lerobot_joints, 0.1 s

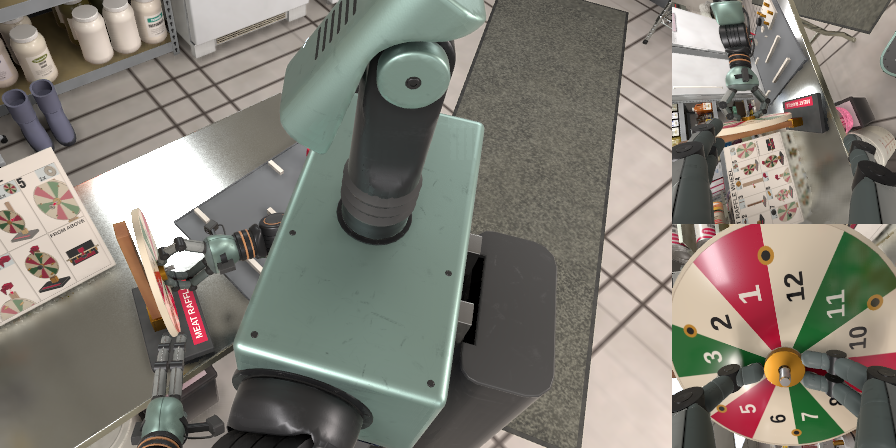R joints -27 8 97 121 -41 63, 423 -137 213, 79 61 -1, -5 5 -100, 36, tips 0 -28 130, 12 25 131, -12 25 131. L joints -34 1 132 53 -78 -72, 298 59 247, 28 -77 -57, -19 54 -82, 126, tips 0 75 145, 12 -74 147, -12 -74 147. Torso joints 931. Base. Camera 40 304 1127, 8 -58 -81, -97 -25 8
{"right_j1.pos": -27.2, "right_j2.pos": 7.8, "right_j3.pos": 97.2, "right_j4.pos": 121.3, "right_j5.pos": -40.8, "right_j6.pos": 63.3, "right_grip.pos": 28, "right_thumb_x.pos": 0.0, "right_thumb_y.pos": -28.3, "right_thumb_z.pos": 130.1, "right_index_x.pos": 11.5, "right_index_y.pos": 24.5, "right_index_z.pos": 131.2, "right_middle_x.pos": -11.5, "right_middle_y.pos": 24.7, "right_middle_z.pos": 131.1, "left_j1.pos": -33.9, "left_j2.pos": 1.1, "left_j3.pos": 132.2, "left_j4.pos": 52.8, "left_j5.pos": -78.4, "left_j6.pos": -71.6, "left_grip.pos": 100, "left_thumb_x.pos": 0.0, "left_thumb_y.pos": 75.1, "left_thumb_z.pos": 145.4, "left_index_x.pos": 11.5, "left_index_y.pos": -74.1, "left_index_z.pos": 146.5, "left_middle_x.pos": -11.5, "left_middle_y.pos": -74.1, "left_middle_z.pos": 146.5, "t1.pos": 930.7, "forward.pos": 0.0, "left.pos": 0.0, "turn_left.pos": 0.0}

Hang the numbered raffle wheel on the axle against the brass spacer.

{"right_j1.pos": -28.6, "right_j2.pos": 9.1, "right_j3.pos": 98.0, "right_j4.pos": 123.4, "right_j5.pos": -40.8, "right_j6.pos": 62.2, "right_grip.pos": 36, "right_thumb_x.pos": 0.0, "right_thumb_y.pos": -33.3, "right_thumb_z.pos": 130.2, "right_index_x.pos": 11.5, "right_index_y.pos": 31.6, "right_index_z.pos": 131.2, "right_middle_x.pos": -11.5, "right_middle_y.pos": 31.7, "right_middle_z.pos": 131.1, "left_j1.pos": -34.0, "left_j2.pos": 1.0, "left_j3.pos": 132.2, "left_j4.pos": 52.8, "left_j5.pos": -78.4, "left_j6.pos": -71.6, "left_grip.pos": 100, "left_thumb_x.pos": 0.0, "left_thumb_y.pos": 75.2, "left_thumb_z.pos": 145.4, "left_index_x.pos": 11.5, "left_index_y.pos": -74.1, "left_index_z.pos": 146.5, "left_middle_x.pos": -11.5, "left_middle_y.pos": -74.1, "left_middle_z.pos": 146.5, "t1.pos": 930.7, "forward.pos": 0.0, "left.pos": 0.0, "turn_left.pos": 0.0}
